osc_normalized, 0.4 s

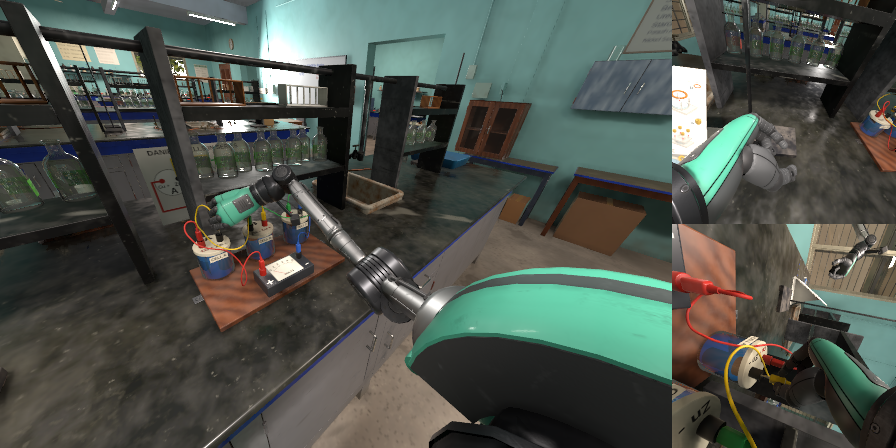R 682 -194 172, 78 30 -55, -38 93 -3, 1, tips 15 36 125, 16 58 125, 7 45 63, -10 43 56, -22 42 51. L 429 304 222, 18 -68 -71, -97 -26 1, 16, tips 15 -25 124, 15 -69 125, 6 -43 74, -10 -40 66, -21 -39 59. Base. Head -43 27. Camera 103 -62 488, 61 -61 -50, -68 -73 5

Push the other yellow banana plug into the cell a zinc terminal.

[0.004, 0.006, 0.026, 0.044, -0.015, 0.000, 0.99, 0.000, 0.000, 0.000, 0.000, 0.007, 0.004, 0.000, 0.000, 0.000, -0.003, -0.002, 0.006, 0.004, -0.007, 0.007, 0.000, 0.000, 0.000, 0.000, 0.000, 0.000, 0.67, 0.000, 0.000, 0.000, 0.000, 0.000, 0.000, 0.000, 0.000, 0.000, 0.000, 0.000, 0.000, 0.000, 0.000, 0.000, 0.000, 0.000, 0.000, 0.000, 0.000]
